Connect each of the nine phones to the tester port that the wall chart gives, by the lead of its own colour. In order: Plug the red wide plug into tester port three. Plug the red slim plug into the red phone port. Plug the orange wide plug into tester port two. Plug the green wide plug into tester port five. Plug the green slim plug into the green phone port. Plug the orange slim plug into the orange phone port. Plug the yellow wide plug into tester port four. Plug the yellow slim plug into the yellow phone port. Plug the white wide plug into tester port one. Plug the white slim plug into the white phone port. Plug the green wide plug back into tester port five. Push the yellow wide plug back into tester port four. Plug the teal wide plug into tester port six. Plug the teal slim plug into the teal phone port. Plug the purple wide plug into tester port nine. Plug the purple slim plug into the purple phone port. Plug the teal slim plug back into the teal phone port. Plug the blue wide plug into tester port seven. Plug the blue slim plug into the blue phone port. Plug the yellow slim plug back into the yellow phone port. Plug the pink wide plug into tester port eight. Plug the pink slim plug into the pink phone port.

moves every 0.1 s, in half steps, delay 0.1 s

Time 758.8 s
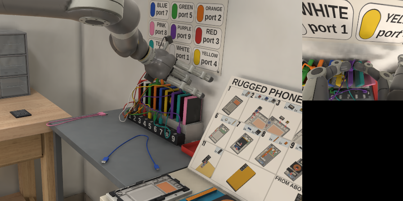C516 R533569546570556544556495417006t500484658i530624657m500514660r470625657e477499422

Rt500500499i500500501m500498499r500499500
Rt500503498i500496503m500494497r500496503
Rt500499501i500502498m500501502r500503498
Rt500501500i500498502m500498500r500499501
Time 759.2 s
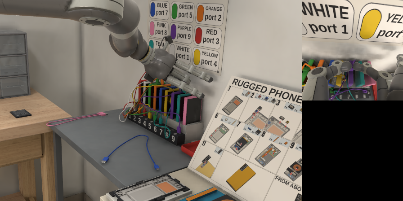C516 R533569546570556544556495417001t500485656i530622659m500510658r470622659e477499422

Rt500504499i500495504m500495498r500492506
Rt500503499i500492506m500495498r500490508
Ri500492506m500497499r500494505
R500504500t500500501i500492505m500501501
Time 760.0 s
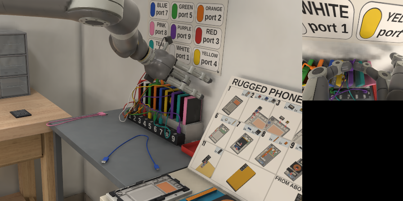C516 R533570546570556544556495417001t500486658i530611667m500510660r470615665e477500422

R500510500r500504497e500510500
R500512500i500504497e500508500
R501514498e499510502
R501516498499500502500r500501499e500510500
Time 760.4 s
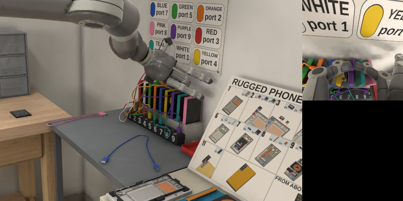C516 R533571546570555544556495417002t500486657i530620661m500511660r470621660e477501422

R501518498i500501499
hold
R502510501
R499508502
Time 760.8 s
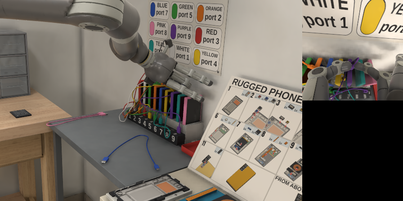C516 R533572546570556544556495417006t500485658i530622659m500514661r470622659e477502422

hold
hold
R500504500t500501500r500501500
R500502500t500498500i500501499m500500499r500502499
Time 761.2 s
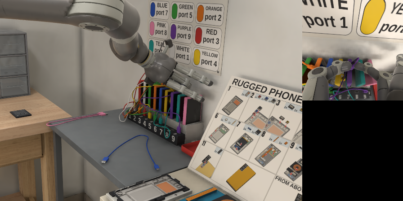C516 R533572546570556544556495417006t500485658i530622659m500514661r470622659e477502422

R502502501t500496500i500502498m500503499r500502498
Rt500495500m500504499
Rt500495500m500504499r500502498
R498498499t500497500m500502499r500503497
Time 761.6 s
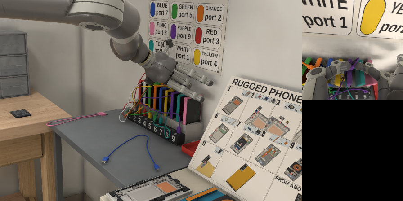C516 R533573546570556544556495417011t500482658i530624658m500517661r470621660e477502422

R495498496504500495500t500499500r500503497
R491496492508500494500r500505496
R489498491511500494500r500503497
R492496493511500494500
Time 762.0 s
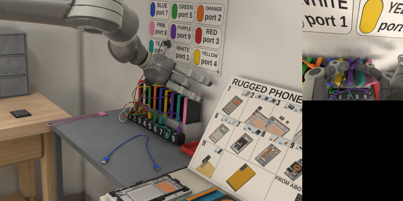C516 R532572545571553546556496417016t500479658i530624657m500519660r470620661e476504420

R494500498r500505496
Rr500505496
hold
R500500500
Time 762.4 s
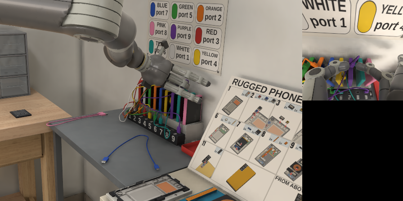C516 R531572544573549548556498417016t500479658i530624657m500518660r470622659e476507417

Rt500504500m500496500
R500498500t500505500
R498498499t500505500m500495500
R498498499t500504500m500495500
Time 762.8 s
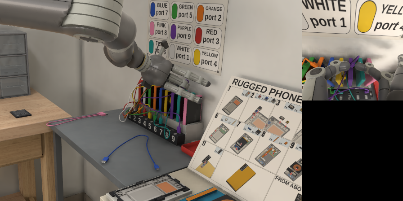C516 R531572544573549548556498417011t500482658i530624657m500516660r470625657e476507417

Rt500504500m500495500
R499500502t500499500m500499500
R497500503t500503497i500497503m500493495r500497502
Rt500507494i500493506m500487491r500494505
